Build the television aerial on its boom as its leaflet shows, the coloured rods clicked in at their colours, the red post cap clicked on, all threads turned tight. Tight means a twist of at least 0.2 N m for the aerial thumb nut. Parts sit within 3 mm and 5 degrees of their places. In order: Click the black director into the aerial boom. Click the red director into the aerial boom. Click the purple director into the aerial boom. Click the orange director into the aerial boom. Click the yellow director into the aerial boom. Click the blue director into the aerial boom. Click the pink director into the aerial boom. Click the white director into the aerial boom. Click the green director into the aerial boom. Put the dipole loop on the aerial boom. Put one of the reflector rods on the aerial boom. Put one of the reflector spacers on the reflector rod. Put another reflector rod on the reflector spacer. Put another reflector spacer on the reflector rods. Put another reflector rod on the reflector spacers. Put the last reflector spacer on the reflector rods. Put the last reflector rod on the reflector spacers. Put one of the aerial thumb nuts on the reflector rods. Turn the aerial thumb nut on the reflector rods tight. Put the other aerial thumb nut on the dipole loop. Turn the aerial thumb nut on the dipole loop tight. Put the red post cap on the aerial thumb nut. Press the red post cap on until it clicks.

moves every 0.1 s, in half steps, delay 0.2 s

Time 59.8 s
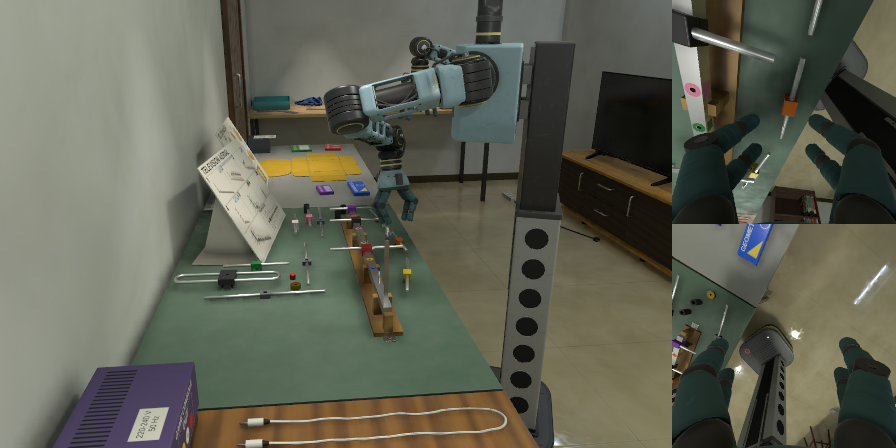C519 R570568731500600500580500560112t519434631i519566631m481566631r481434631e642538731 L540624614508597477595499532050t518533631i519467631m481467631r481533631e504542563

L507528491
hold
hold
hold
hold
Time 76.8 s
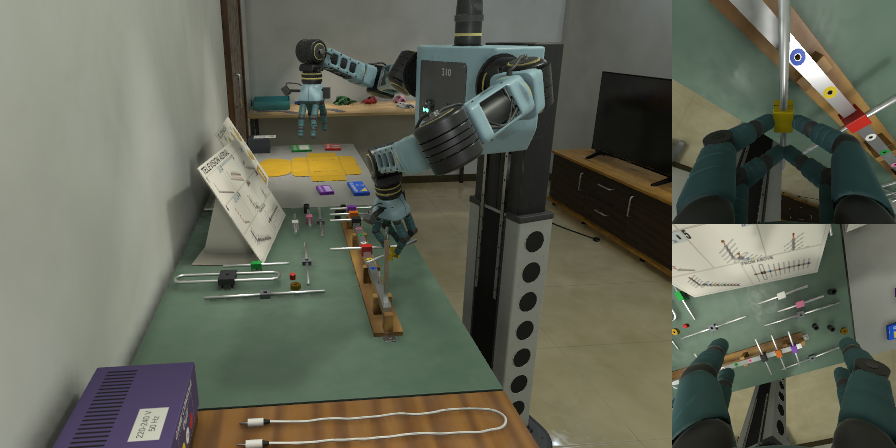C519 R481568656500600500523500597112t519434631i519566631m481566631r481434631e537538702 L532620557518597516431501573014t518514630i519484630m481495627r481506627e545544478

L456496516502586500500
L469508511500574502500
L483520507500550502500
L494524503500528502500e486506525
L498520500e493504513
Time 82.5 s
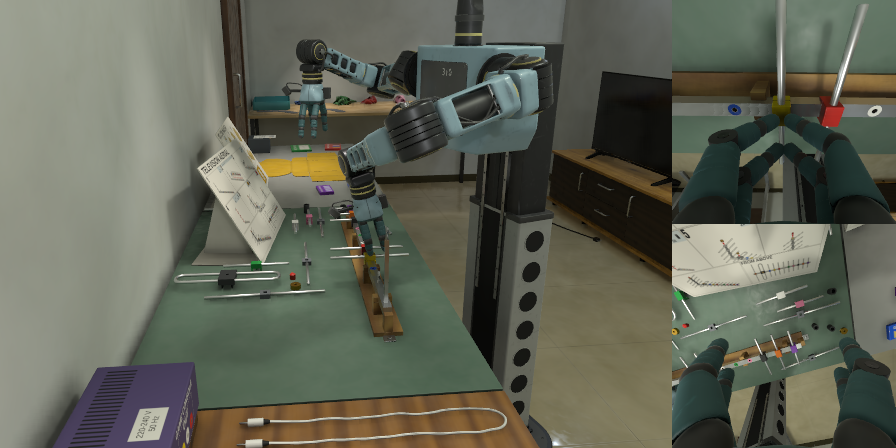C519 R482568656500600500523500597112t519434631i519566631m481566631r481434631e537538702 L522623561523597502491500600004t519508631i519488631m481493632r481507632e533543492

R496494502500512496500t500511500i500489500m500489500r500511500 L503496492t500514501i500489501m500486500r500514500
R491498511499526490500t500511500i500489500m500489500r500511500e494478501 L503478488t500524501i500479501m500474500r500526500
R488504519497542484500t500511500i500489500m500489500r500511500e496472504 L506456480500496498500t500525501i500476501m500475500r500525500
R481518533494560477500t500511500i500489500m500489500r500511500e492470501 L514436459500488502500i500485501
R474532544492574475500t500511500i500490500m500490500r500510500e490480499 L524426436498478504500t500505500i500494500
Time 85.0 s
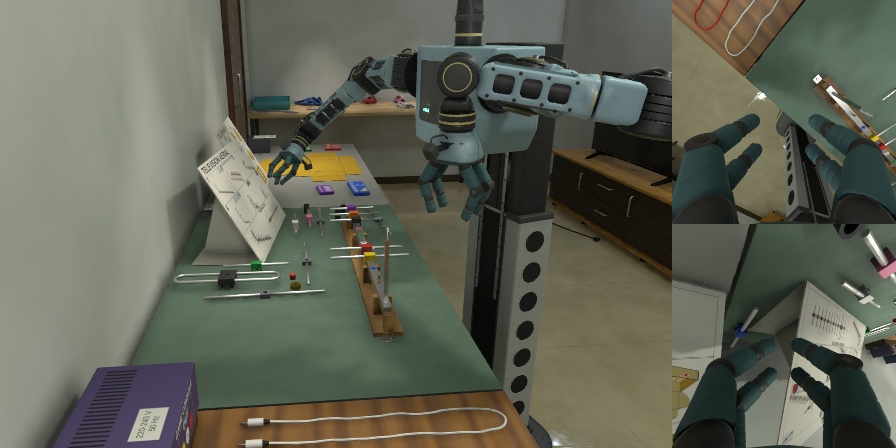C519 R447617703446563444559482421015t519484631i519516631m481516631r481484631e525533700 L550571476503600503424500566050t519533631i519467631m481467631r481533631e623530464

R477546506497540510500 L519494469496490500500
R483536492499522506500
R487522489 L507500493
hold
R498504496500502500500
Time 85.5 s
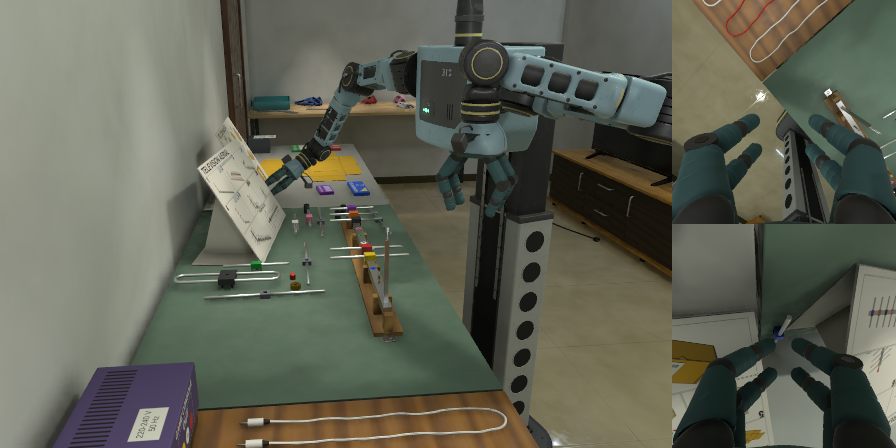C519 R441627708423553466528480406015t519484631i519516631m481516631r481484631e517536696 L555567466502600500418501557050t519533631i519467631m481467631r481533631e627532467

hold
hold
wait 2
R500500500
R498502498
R496504496e500508498
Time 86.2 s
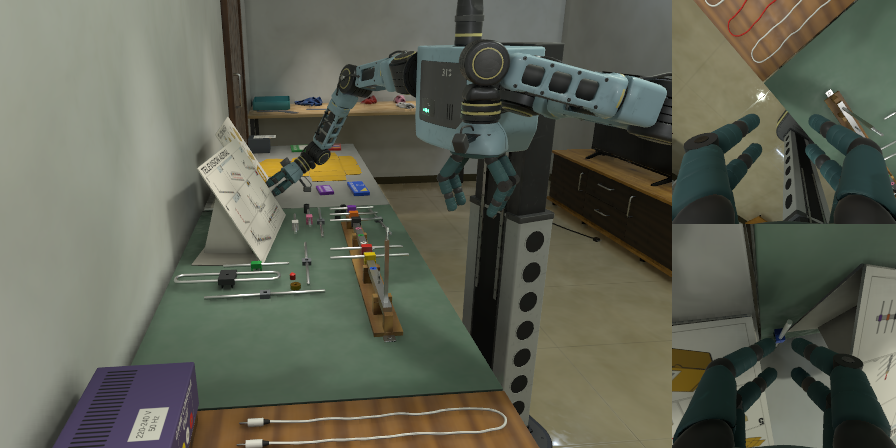C519 R439628707422553467527480406015t519484631i519516631m481516631r481484631e515537695 L555567465502600500418502557050t519533631i519467631m481467631r481533631e628532467

R495506494e500510498
R495508494 L502500500
R493508493
R493508493
R493508493
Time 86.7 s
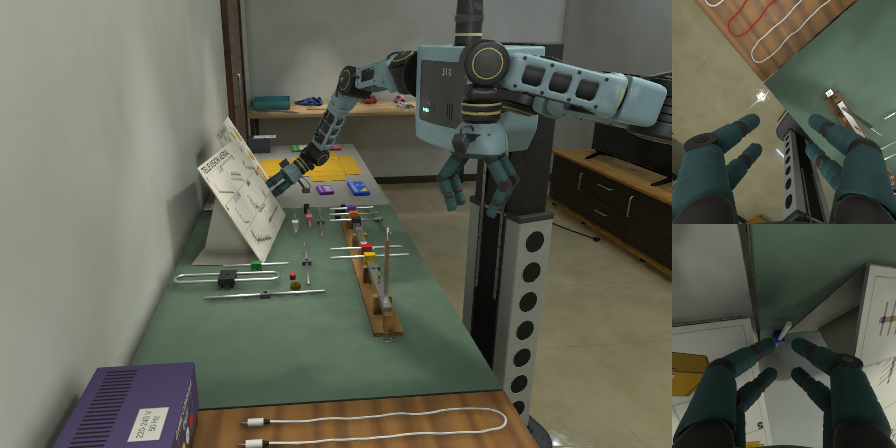C519 R438629706422553467527480406015t519484631i519516631m481516631r481484631e515538694 L555567465502600500418502557050t519533631i519467631m481467631r481533631e628532467

R493508493
R493508493
R493508493e500514498
R495508494
R495508494
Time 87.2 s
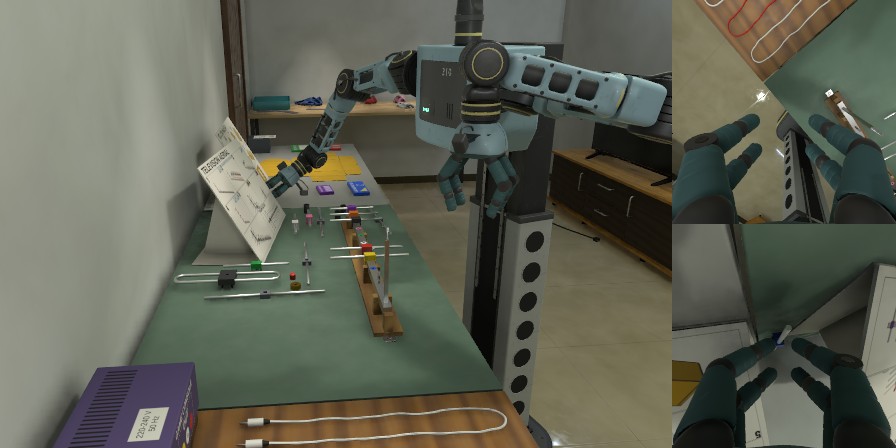C519 R436631705422553467527480406015t519484631i519516631m481516631r481484631e513540693 L555567465502600500418502557050t519533631i519467631m481467631r481533631e628532467

R495508494
R493508493
R493508493
R493508493
R493508491
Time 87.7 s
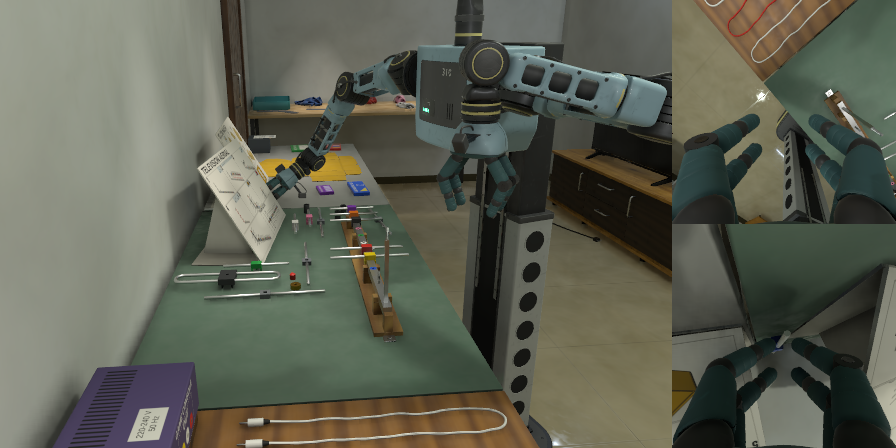C519 R435633703422553467527480406015t519484631i519516631m481516631r481484631e513542692 L555567465502600500418502557050t519533631i519467631m481467631r481533631e627532467

R493508493e500514496
R493508493e504516498
R493508493e502514496
R495508494
R495508494
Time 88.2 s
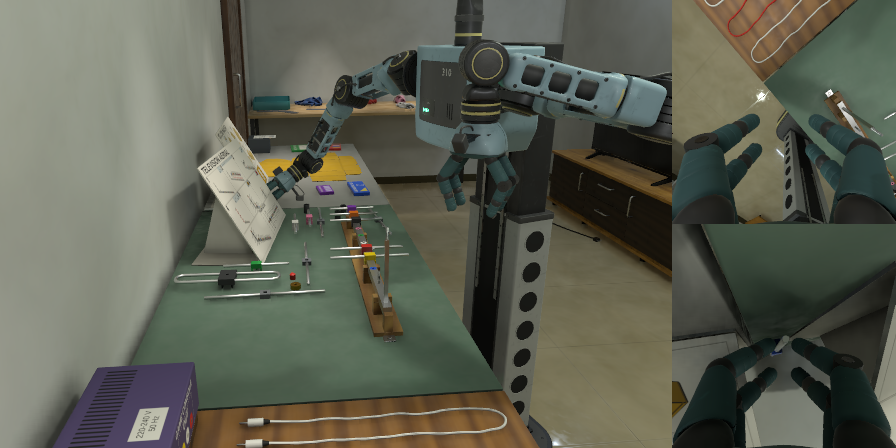C519 R433635702422553467527480406015t519484631i519516631m481516631r481484631e512545691 L555567465502600500418502557050t519533631i519467631m481467631r481533631e627532467

hold
R498502498500502500500
hold
R502498500
hold
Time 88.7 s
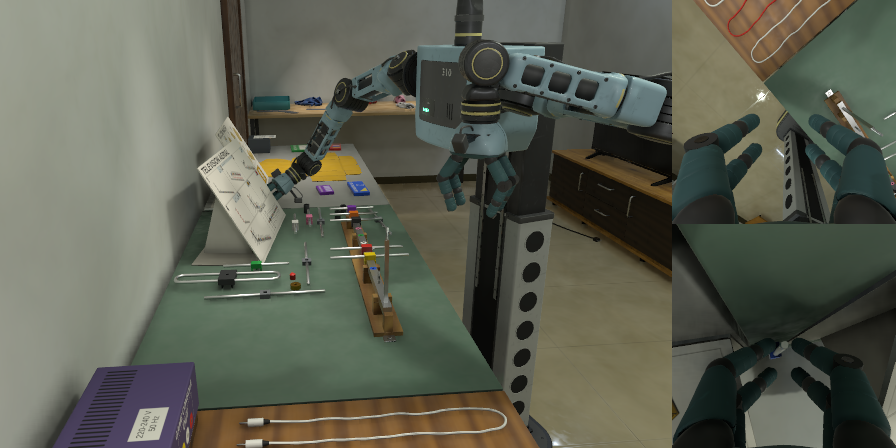C519 R432637701422553467527480406015t519484631i519516631m481516631r481484631e511547690 L555567465502600500418502557050t519533631i519467631m481467631r481533631e628532467

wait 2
Rt500503500i500496500m500496500r500504500
Rt500505500i500495500m500495500r500505500
Ri500495500m500495500r500505500
R502496500t500505500i500495500m500495500r500505500
Rt500505500i500495500m500495500r500505500
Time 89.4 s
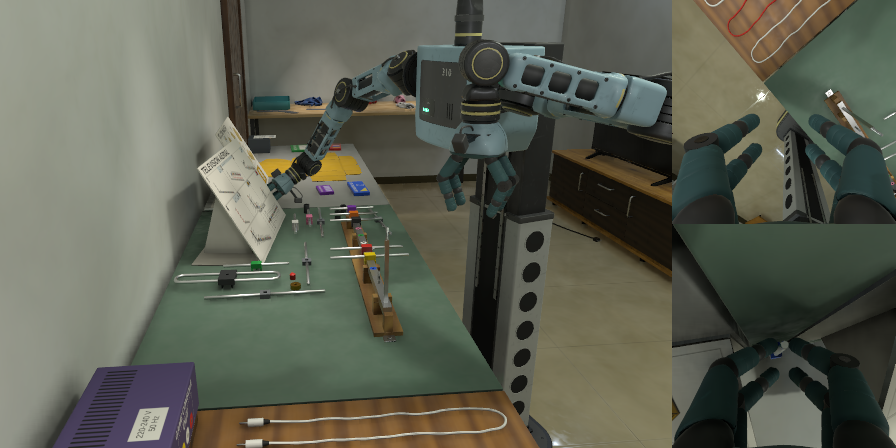C519 R432637701422553467526480405009t519487631i519512631m481512631r481488631e512547690 L555567465502600500418502557050t519533631i519467631m481467631r481533631e628532467

Rt500499500i500499500m500495500r500505500
Rt500501499i500498499m500497500r500503500
Rt500505497i500492496m500495497r500505497
Rt500510496i500486494m500489494r500511494
Rt500512495i500483492m500485492r500515492
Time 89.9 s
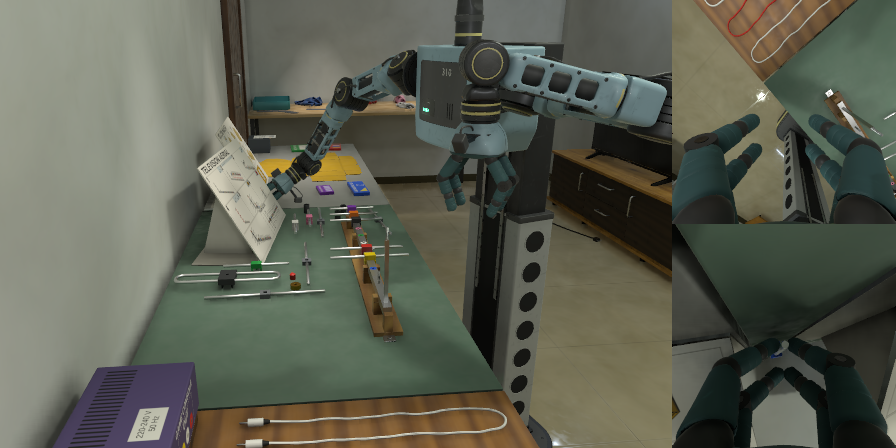C519 R432636701422553467526480405006t519489631i519510632m481507631r481493631e512546690 L555567465502600500418502557050t519533631i519467631m481467631r481533631e628532467

Ri500483492m500486493r500514493
hold
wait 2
R510500503
R517498508
R527498512500498500500
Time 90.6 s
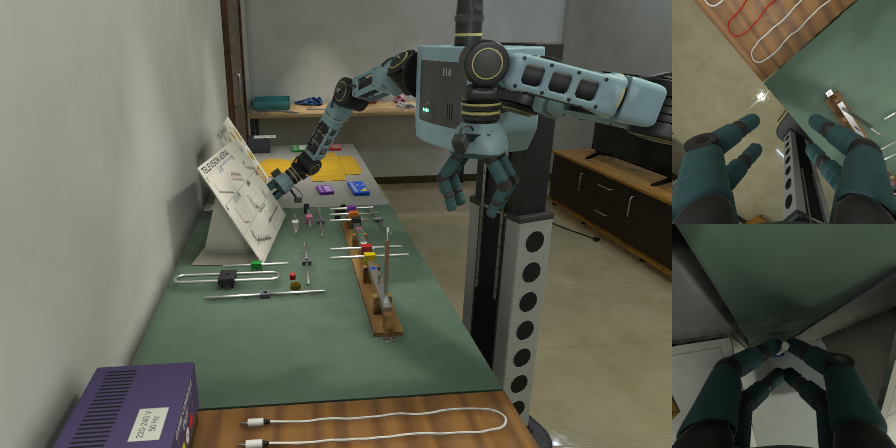C519 R432636701422553467526480405002t519491630i519509631m481506630r481494630e512546690 L555567465502600500418502557050t519533631i519467631m481467631r481533631e628532467

R535498515
R541498516500494500500
R547498518500492498500
R555498519503488494500
R561498519503484488500
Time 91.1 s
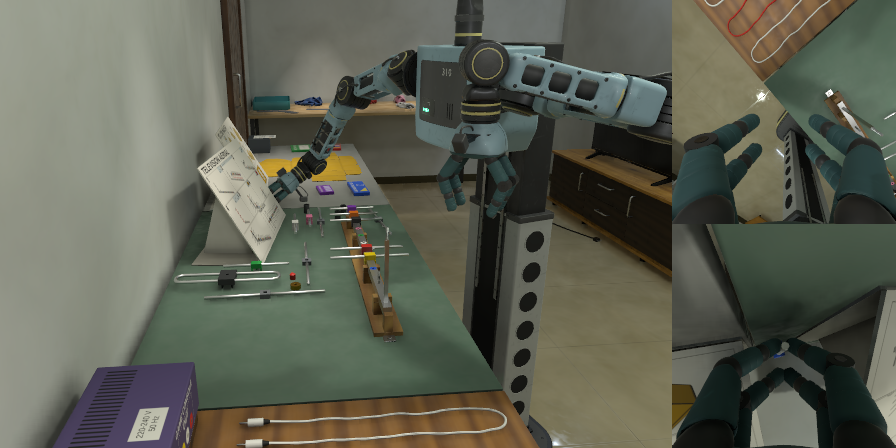C519 R437636703422553466527480406002t519491630i519509631m481506630r481494630e513545692 L555567465502600500418502557050t519533631i519467631m481467631r481533631e628532467

R571500520508480481500
R581500521510478475500
R587500519513478469500
R591498516513480465500
R593498514515484465500
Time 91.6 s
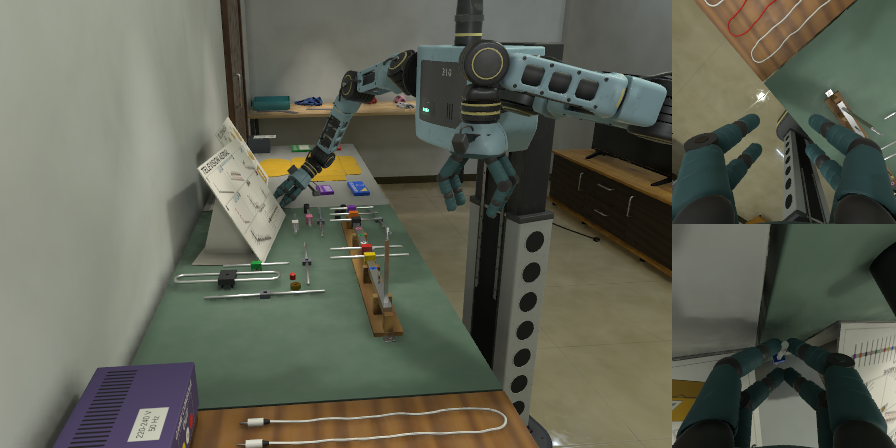C519 R450637707433563460536481409002t519491630i519509631m481506630r481494630e517541695 L555567465502600500418502557050t519533631i519467631m481467631r481533631e628532467

R593498512515488467500
R591500512512492473500
R588500510508494481500
R574500508505496488500
R556498507
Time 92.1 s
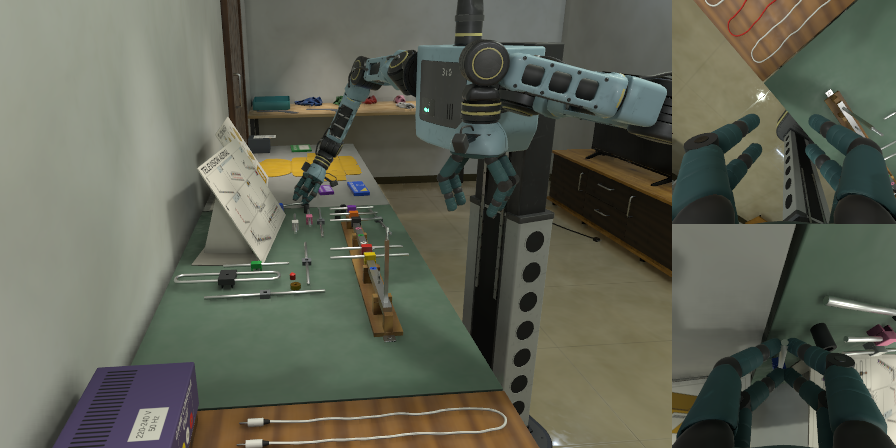C519 R469637710451579462540481410002t518491630i519509631m481506630r481494630e524531700 L555567465502600500418502557050t519533631i519467631m481467631r481533631e627532467

R536500503
hold
Rt500508497i500485493m500489494r500511494
Rt500505499i500490496m500494497r500506497
hold
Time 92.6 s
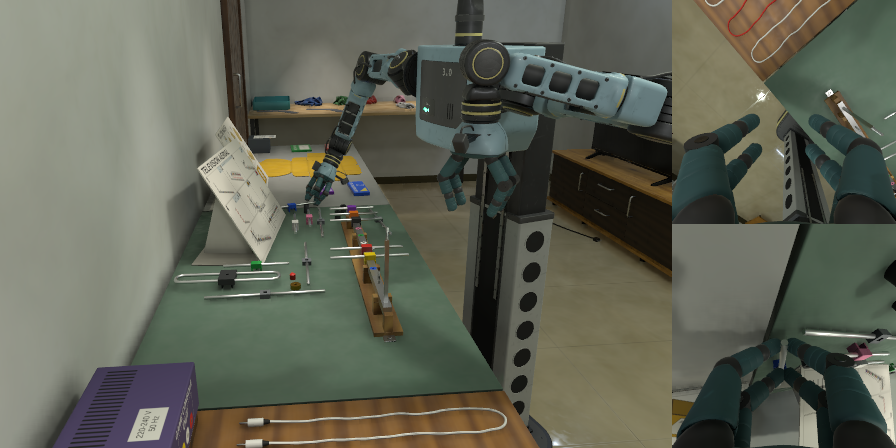C519 R477637711455581462540481410002t518491630i519509631m481506630r481494630e528527701 L555567465502600500418502557050t519533631i519467631m481467631r481533631e627532467

Rt500506498
Rt500505498i500493497m500495498r500505498
Rt500501499i500497499m500498499r500502499
Rt500499500i500501500m500501500r500499500
Rt500497500i500503500m500503500r500497500
Rt500495500i500505500m500505500r500495500
Rt500492499i500508499m500509500r500491500
Rt500495500i500506500m500509501r500492501
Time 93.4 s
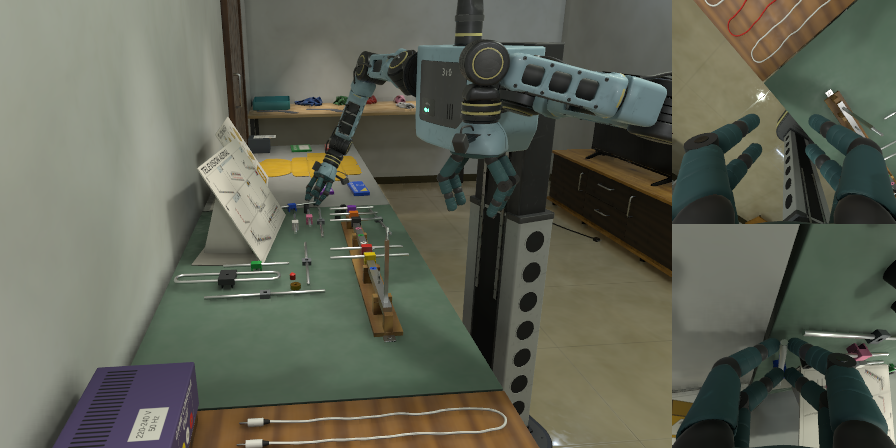C519 R478637711455581462540480410007t518488631i519512631m481508630r481492630e528527701 L555567465502600500418502557050t519533631i519467631m481467631r481533631e628532467

Rr500494501
hold
Rr500498500
Rm500501500
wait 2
R504492502t500489500i500512500m500512500r500488500
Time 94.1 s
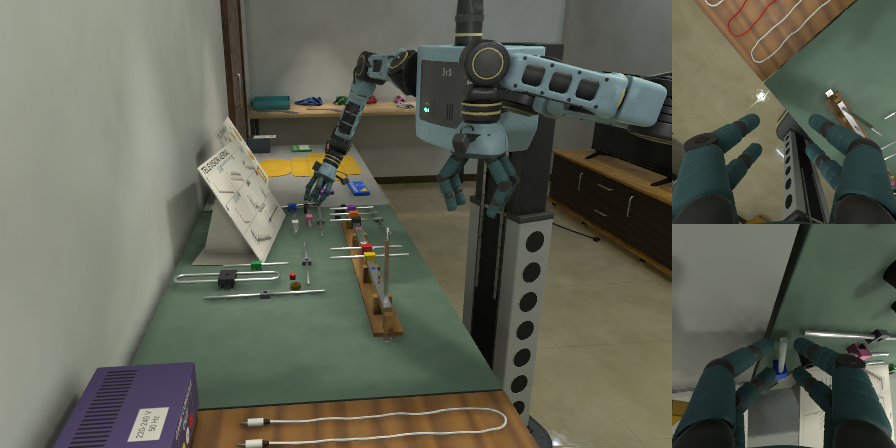C519 R478637711455581462540480410020t518482631i519518631m481518631r481482631e528527701 L555567465502600500418502557050t519533631i519467631m481467631r481533631e628532467

R507484507500500498500t500485500i500515500m500515500r500485500
R505468508504500494500
R496456506511502491500
R465452489521502484500
R432454472530504478500
R401460457534504473500r500499500
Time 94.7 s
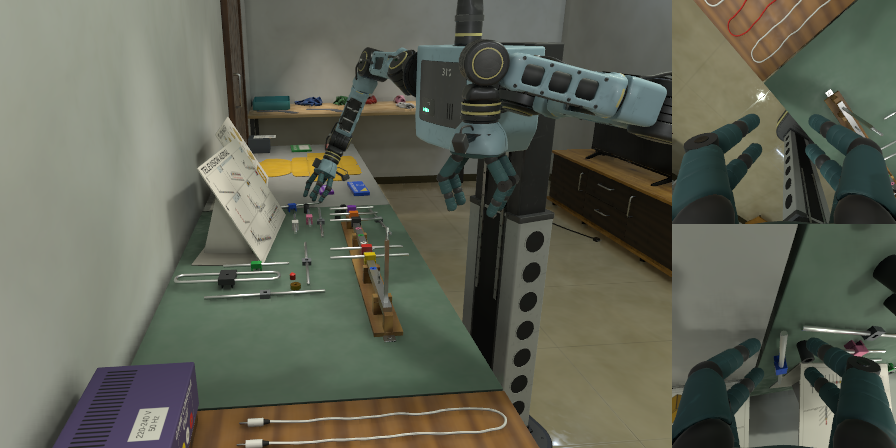C519 R478634712457583464539481410048t518468631i519532631m481532631r481468631e531524702 L555567465502600500418502557050t519533631i519467631m481467631r481533631e627532467

R388468448536504473500
R396488451532504477500
R417510459528504482500
R448522473519504490500
R475524490
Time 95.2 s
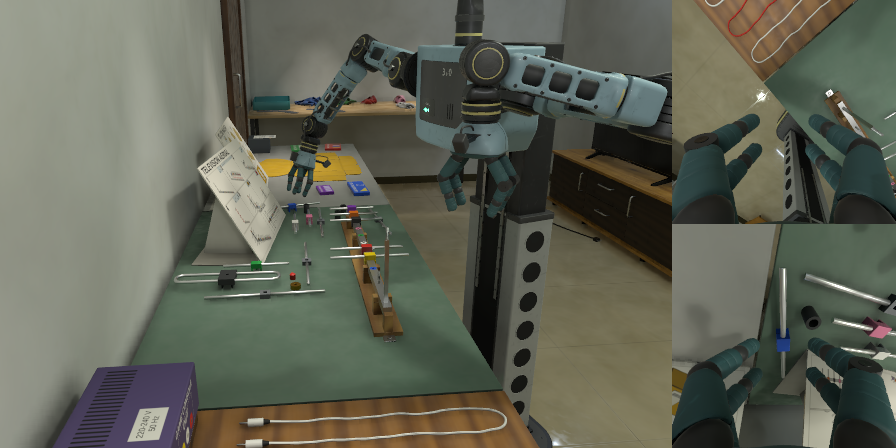C519 R462627705473595483535494407049t518467631i519533631m481533631r481467631e524516699 L555567465502600500418502557050t519533631i519467631m481467631r481533631e628532467

R492516497
hold
R500502500500500500500
hold
hold
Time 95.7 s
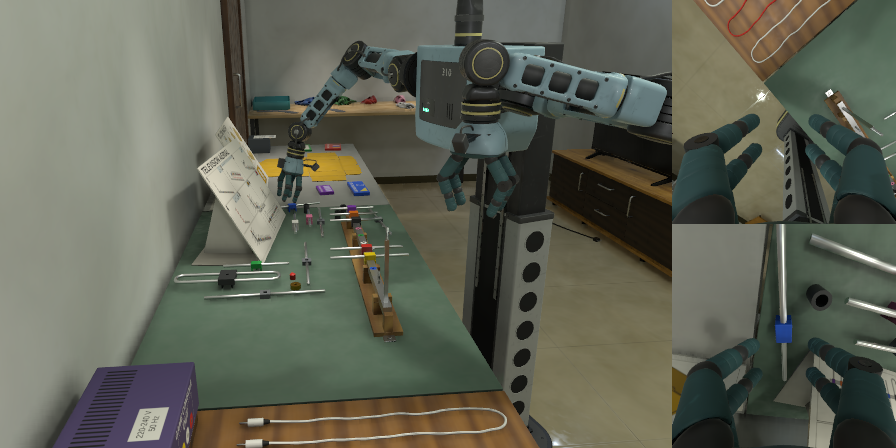C519 R456631703477597492533500406049t518467631i519533631m481533631r481467631e519521698 L555567465502600500418502557050t519533631i519467631m481467631r481533631e628532467

hold
hold
R502512498t500512500i500488500m500488500r500512500
R502524498
R502534498502498502500t500512500i500488500m500488500r500512500
R502534500t500511500i500488500m500488500r500512500
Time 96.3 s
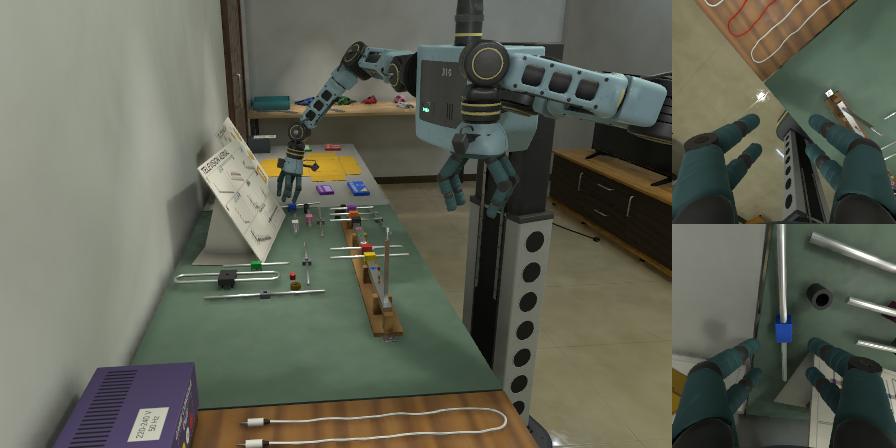C519 R456632702478597492533499406045t518470631i519531631m481531631r481469631e519522698 L555567465502600500418502557050t519533631i519467631m481467631r481533631e628532467

R502526500t500504499i500493498m500493498r500506498
R500514500t500504500i500495500m500495500r500504500
R502506500500500500500t500505498i500493498m500494498r500506498
Rt500511496i500485494m500486494r500514495
Rt500516493i500476489m500479490r500521490
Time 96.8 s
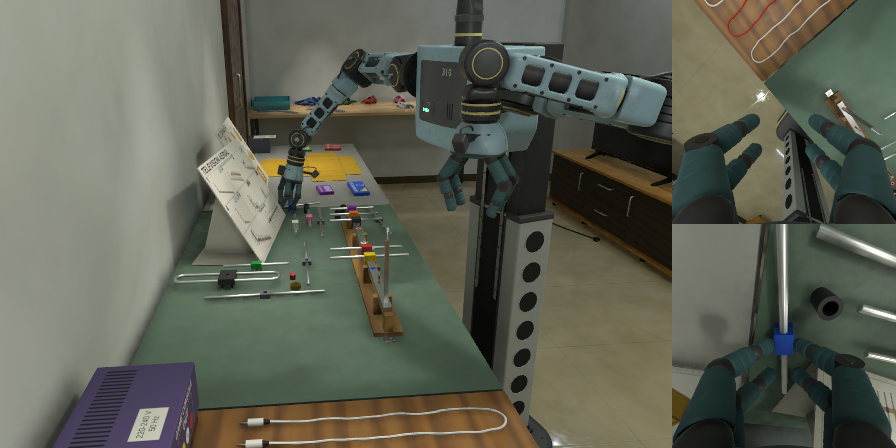C519 R456637702477597492534500406017t518483631i519517631m481515631r481484630e519528698 L555567465502600500418502557050t519533631i519467631m481467631r481533631e628532467

Ri500476488m500482491r500518491
Rt500516493i500476488
Ri500476489
hold
hold
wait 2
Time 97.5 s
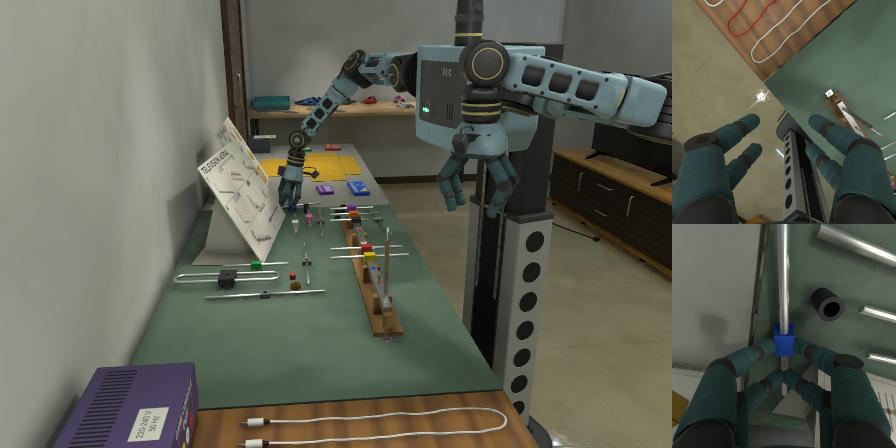C519 R456638702477597492534500406014t518485630i519516631m481505627r481494627e519528698 L555567465502600500418502557050t519533631i519467631m481467631r481533631e628532467

Re504508502
hold
hold
hold
Re508506503 Le500500502
R500498500
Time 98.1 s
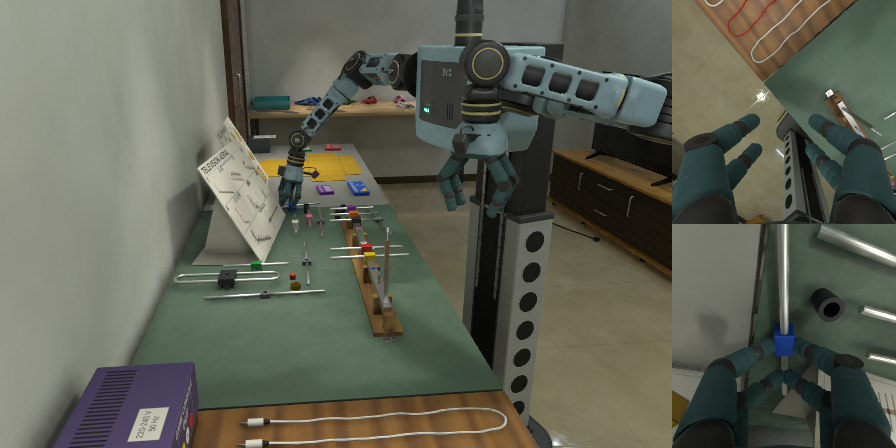C519 R456638702477597492534500406014t518485630i519516631m481505627r481494627e520529698 L555567465502600500418502557050t519533631i519467631m481467631r481533631e627532467

R500492500
R502482500
R519468510500498500500e521474510 Le500500502
R542458522500494500500
R573448520500486500500
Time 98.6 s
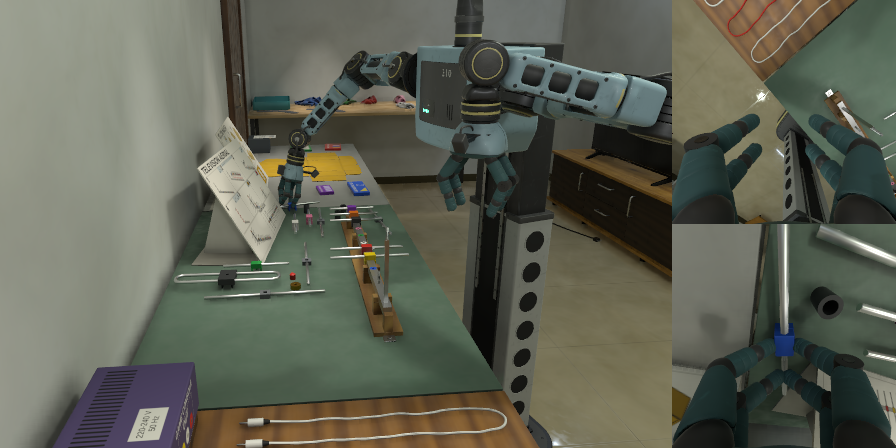C519 R456636702477597492534500406014t518486630i519516631m481505627r481494627e521529699 L555567465502600500418502557050t519533631i519467631m481467631r481533631e627532467

R602442509500476500500
R611440475500466500500
R606442439500458500500
R591450403500452500500
R575456380498450498500
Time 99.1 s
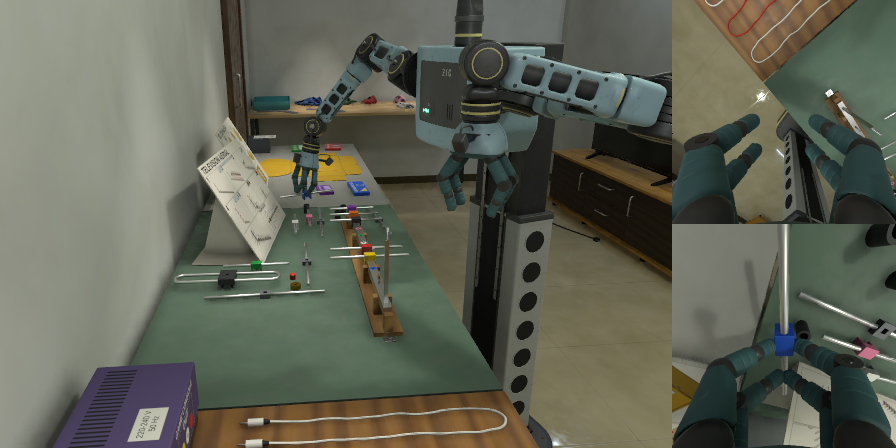C519 R471626703478597489546501411014t518486630i519516631m481505627r481494627e530516701 L555567466502600500418502557050t519533631i519467631m481467631r481533631e627532467

R560462365498448498500e515450487
R549468356498446498500
R541472353498446500500
R537476351498446500500
R535478348498446500500
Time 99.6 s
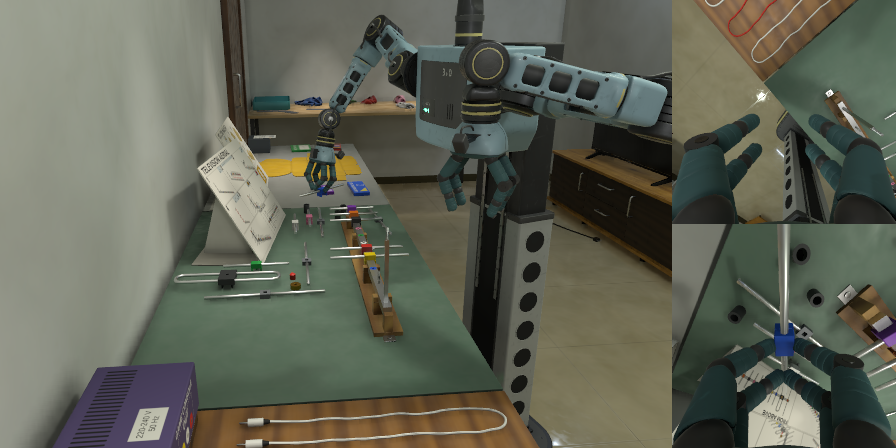C519 R484618679483597483573501432014t518486630i519516631m481505627r481494627e536503699 L555567465502600500418502557050t519533631i519467631m481467631r481533631e627532467

R533482348498444500500
R531484348498444500500
R531486348498444500500
R529486350500442500500
R529488352500442502500
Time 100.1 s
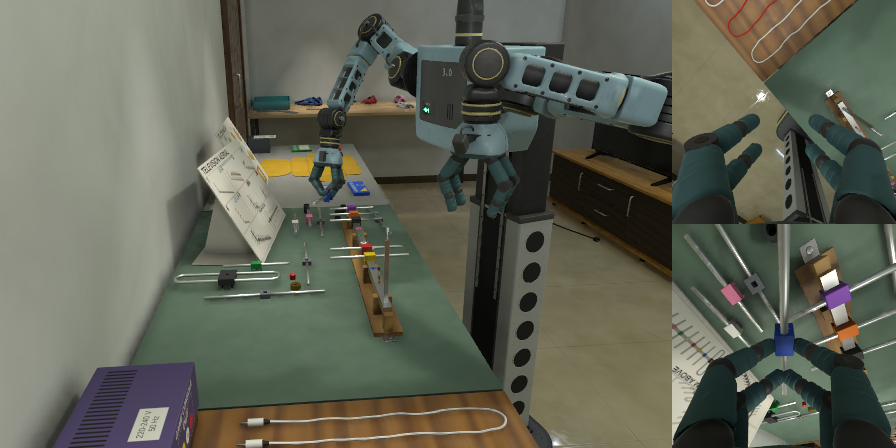C519 R490615650491597478593500463014t518486630i519516631m481505627r481494627e531502697 L555567465502600500418502557050t519533631i519467631m481467631r481533631e628532467

R529488352500440502500
R529490352498438502500
R531490352498436502500
R533492352498434502500e437690438
R535494352498432502500
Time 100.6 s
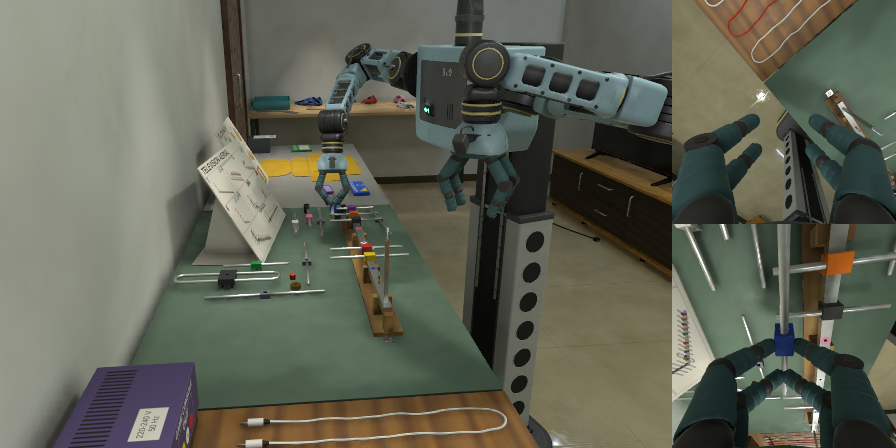C519 R496613620501597476600500503014t518486630i519516631m481505627r481494627e521523698 L555567465502600500418502557050t519533631i519467631m481467631r481533631e628532467

R537496351498430502500t500515494i500475488
R541498351500426500500
R547500351500424500500
R551502352500418502500
R555504354498414502500
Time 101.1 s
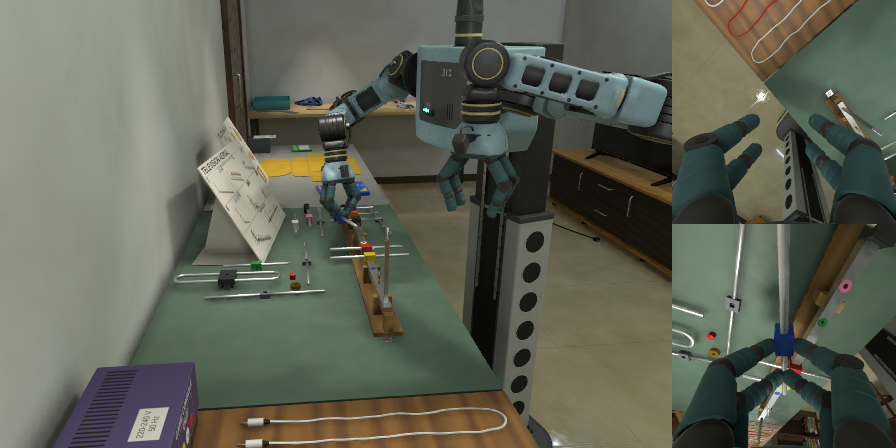C519 R502612591511597479588500548014t518485630i519516631m481505627r481494627e508558682 L555567465502600500418502557050t519533631i519467631m481467631r481533631e628532467

R558506358498410502500
R562508365498408502500
R565512375498406500500e474500333
R564518387498404500500
R558522407498412502500
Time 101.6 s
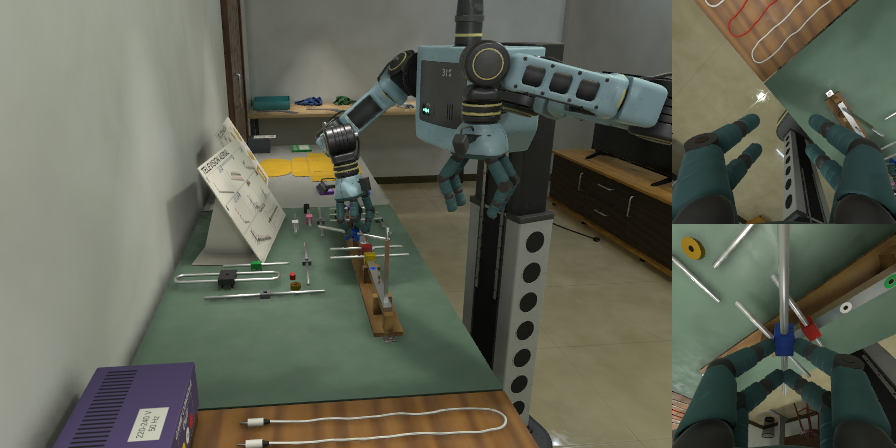C519 R513614563521597489546500589014t518485630i519516631m481505627r481494627e498572648 L555567465502600500418502557050t519533631i519467631m481467631r481533631e628532467

R552526428498424502500
R538528455498446502500
R524530476498468500500
R511524491
hold
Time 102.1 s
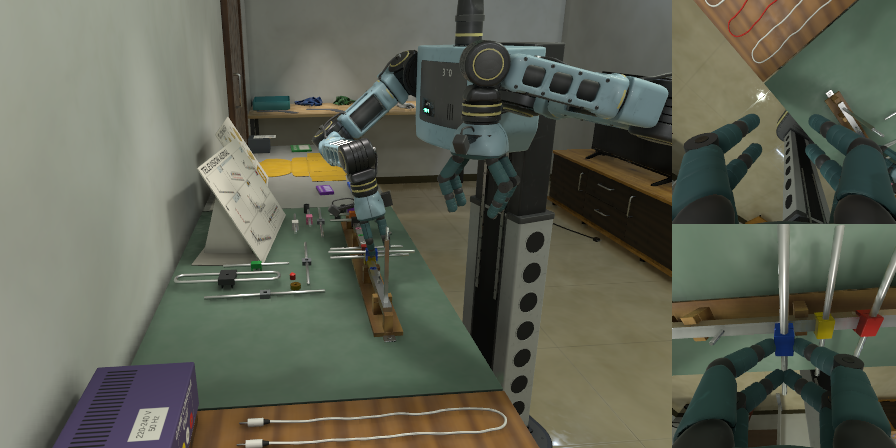C519 R522619547523597501495500600014t518485630i519516631m481505627r481494627e497570623 L555567465502600500418502557050t519533631i519467631m481467631r481533631e628532467

hold
hold
hold
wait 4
R500498504
hold
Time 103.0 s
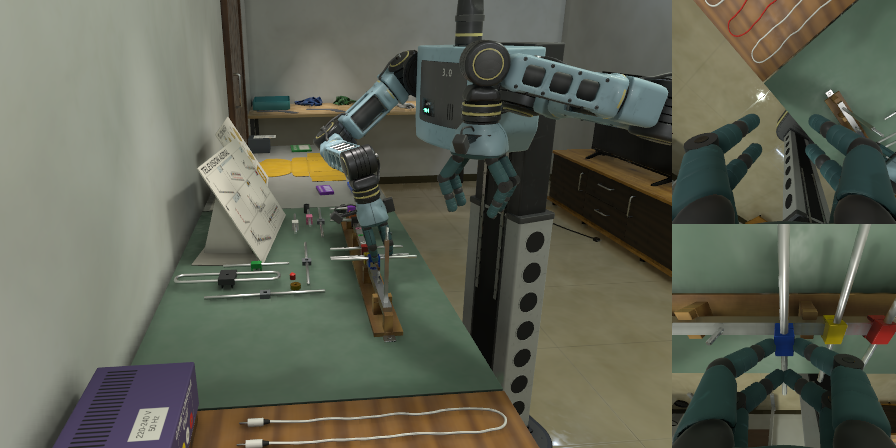C519 R523621546524597502491501600014t518485630i519516631m481505627r481494627e498571621 L555567465502600500418502557050t519533631i519467631m481467631r481533631e628532467

hold
R500500504
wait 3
R500502504504500500500
R500504504506500501500
R500508504
R502512504
R502516504
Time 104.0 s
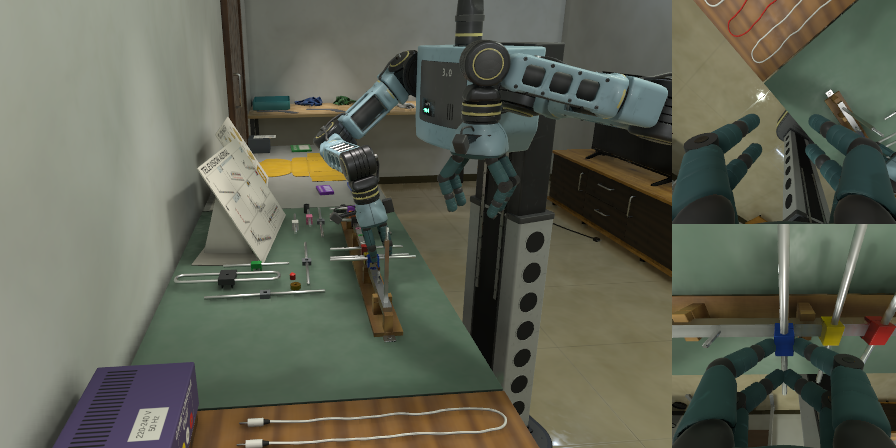C519 R523622546524597503491499600014t518485630i519516631m481505627r481494627e498571620 L555567465502600500418502557050t519533631i519467631m481467631r481533631e628532467

R502516502
R502516502
R502516502
R502512502
R500508502
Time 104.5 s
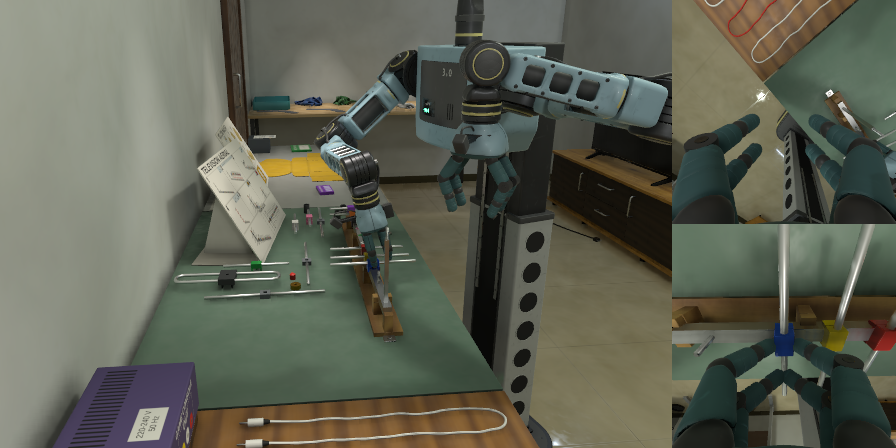C519 R523625547524597504491498600014t518485630i519516631m481505627r481494627e498571620 L555567465502600500418502557050t519533631i519467631m481467631r481533631e628532467

hold
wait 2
Rt500507498i500487495m500494497r500507497
R502500502t501500500i500499500m500499500r500499500
R502498502t500498500i500502500m500502500r500498500
Rt500496500i500504500m500504500r500496500
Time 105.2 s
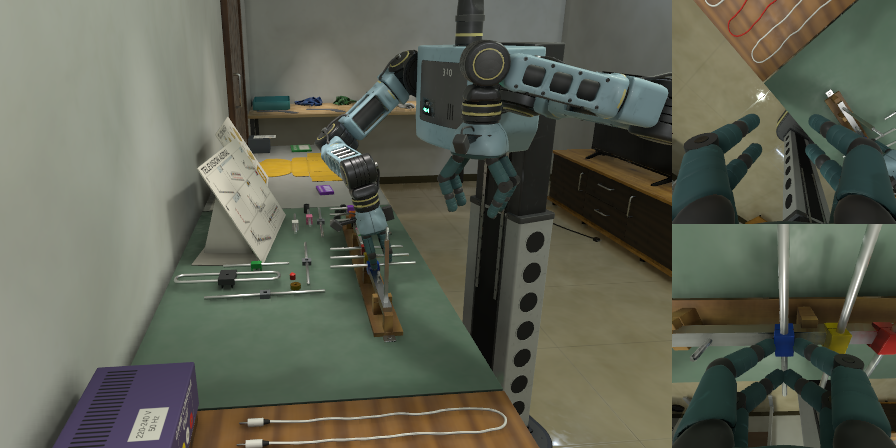C519 R523626547523597504491498600015t518485630i519516631m481505627r481494627e499571620 L555567465502600500418502557050t519533631i519467631m481467631r481533631e628532467

R500490504i500504500m500504500r500497500
R500484504
R500476504t500499500i500501500m500507502r500494502
R500476504t500499501m500509503r500492503
R500480502m500509503r500492503
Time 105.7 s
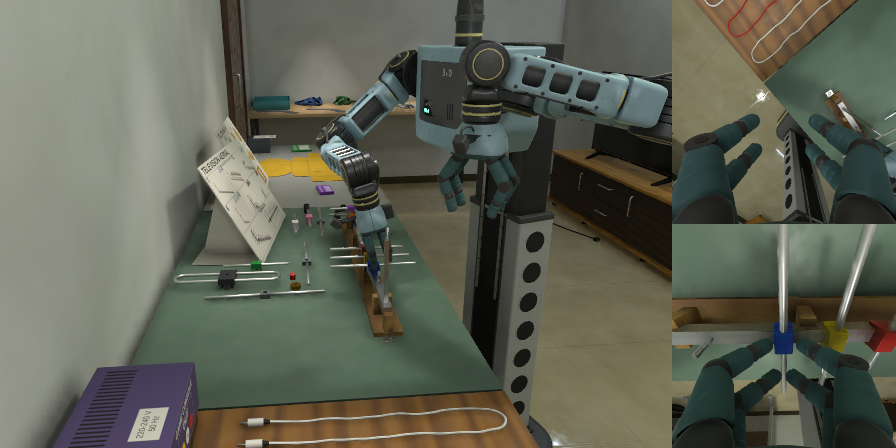C519 R523625547524597504491498600024t518481631i519521631m481510627r481489628e498571620 L555567465502600500418502557050t519533631i519467631m481467631r481533631e628532467

Rt500499500r500494502
Rt500499500m500504501r500496501
R502498502
hold
hold
Rt500505500i500495500m500496500r500505500
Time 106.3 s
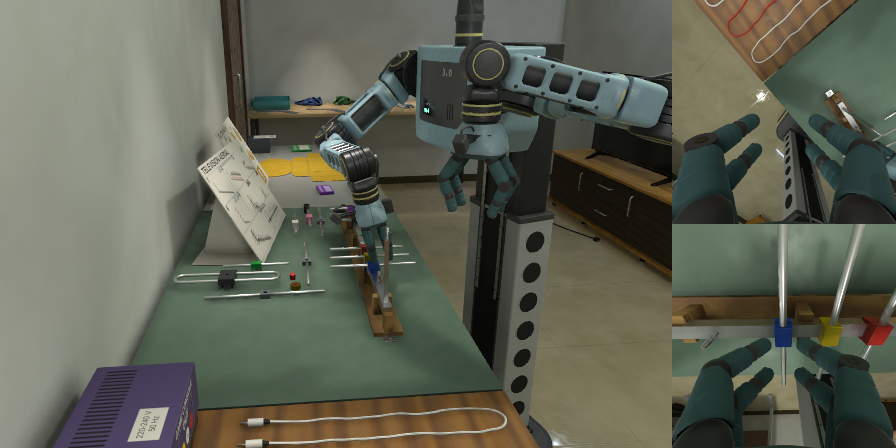C519 R523622547524597504491498600025t518479631i519521631m481520631r481480631e498570620 L555567465502600500418502557050t519533631i519467631m481467631r481533631e628532467

R502502502
Rt500505500i500495500m500496500r500505500
Rt500505500i500495500m500496500r500505500
R502502504t500505500i500495500m500496500r500505500
R502504504t500505500i500495500m500496500r500505500
R502508504t500505500i500495500m500496500r500505500
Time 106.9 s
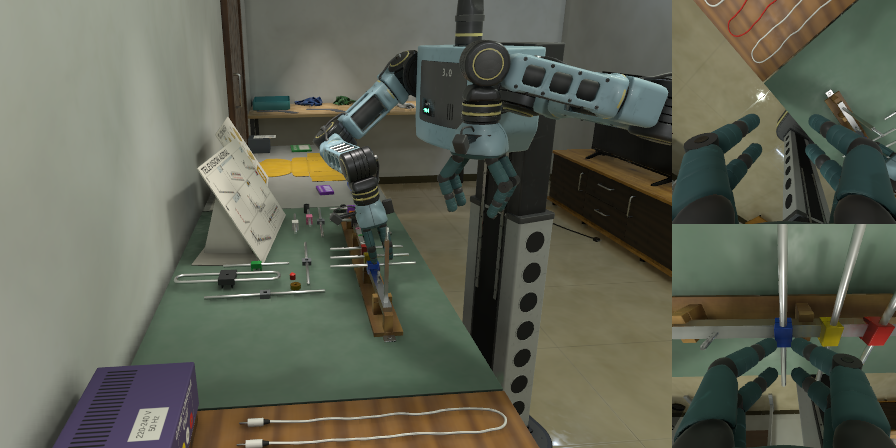C519 R523622547524597504491498600012t518486631i519514631m481515631r481486631e498570620 L555567465502600500418502557050t519533631i519467631m481467631r481533631e628532467

R502514502t500505500i500495500m500496500r500505500
R502518502i500495500m500496500r500505500
R502522504t500500499i500497500m500496501r500505500
Ri500499499m500496500
Rm500495500
